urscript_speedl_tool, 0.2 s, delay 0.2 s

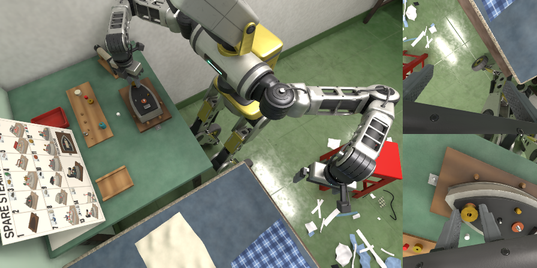R -292 760 601, 0 100 0, 91 0 -42, 29. L 347 716 162, 0 100 0, -95 0 30, 110. Base. Camera 863, -1 90 43, 100 1 0

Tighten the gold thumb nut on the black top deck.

speedl(in_tool([0.000, 0.000, 0.000, 0.00, 0.00, -0.11]), a=5) # right
rq_move(187) # right
speedl(in_tool([0.000, 0.000, 0.000, 0.00, 0.00, 0.00]), a=5) # left
rq_move(0) # left
set_base([0.000, 0.000, 0.00])
